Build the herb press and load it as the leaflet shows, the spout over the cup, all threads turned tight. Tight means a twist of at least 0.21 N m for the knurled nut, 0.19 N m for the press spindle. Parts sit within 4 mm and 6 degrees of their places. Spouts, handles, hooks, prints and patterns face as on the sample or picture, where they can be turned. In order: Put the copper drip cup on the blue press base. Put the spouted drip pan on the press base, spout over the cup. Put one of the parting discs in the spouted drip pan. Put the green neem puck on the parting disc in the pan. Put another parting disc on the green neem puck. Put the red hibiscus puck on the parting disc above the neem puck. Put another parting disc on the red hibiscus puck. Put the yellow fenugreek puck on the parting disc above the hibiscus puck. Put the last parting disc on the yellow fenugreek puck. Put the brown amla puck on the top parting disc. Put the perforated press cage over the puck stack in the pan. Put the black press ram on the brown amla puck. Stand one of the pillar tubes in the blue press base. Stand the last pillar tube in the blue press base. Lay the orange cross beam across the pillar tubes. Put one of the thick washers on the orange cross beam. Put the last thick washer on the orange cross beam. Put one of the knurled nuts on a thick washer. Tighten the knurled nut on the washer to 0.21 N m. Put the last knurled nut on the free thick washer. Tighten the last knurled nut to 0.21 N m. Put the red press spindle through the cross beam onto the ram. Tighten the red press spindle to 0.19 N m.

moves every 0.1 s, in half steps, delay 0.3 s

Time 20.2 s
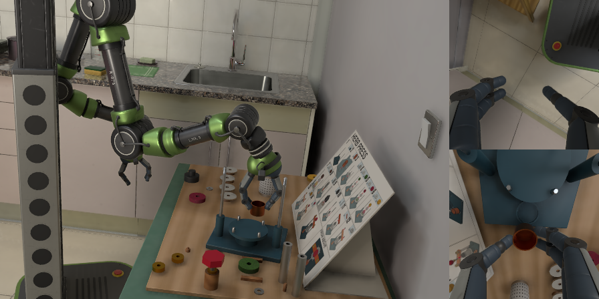C521 R534650545498600500401498511032t500475645i512524647m488524647e445624582 L431715712523597508408525471059t500539645i512463646m488463646e360620689

R496504494498502500500
hold
R498498502
hold
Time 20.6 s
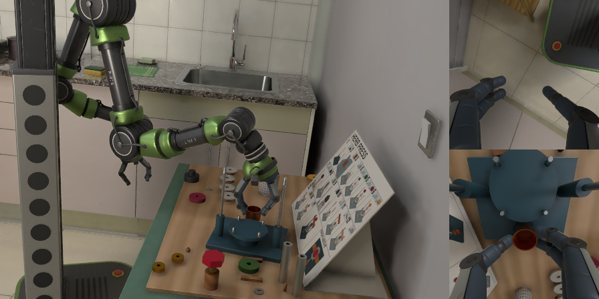C521 R532651540498600501401498516032t500475645i512524647m488524647e445624582 L431715712523597508408525471059t500539645i512463646m488463646e360620689

hold
R498504500
R498512500
R498518502
R498522502
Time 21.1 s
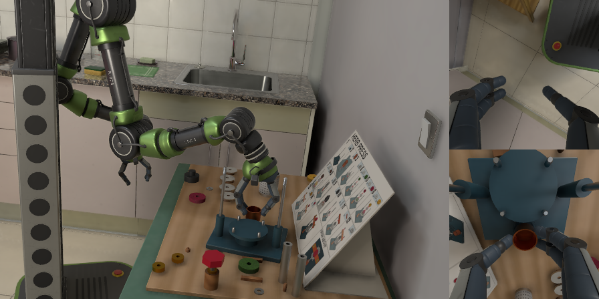C521 R532651540498600500401499516032t500475645i512524647m488524647e444624582 L431715712523597508408525471059t500539645i512463646m488463646e360620689

R500520502
R498520500t500508498i500493498m500493498
R498512500t500503499i500498499m500498499
R498506500500500500500t500499500i500501500m500501500
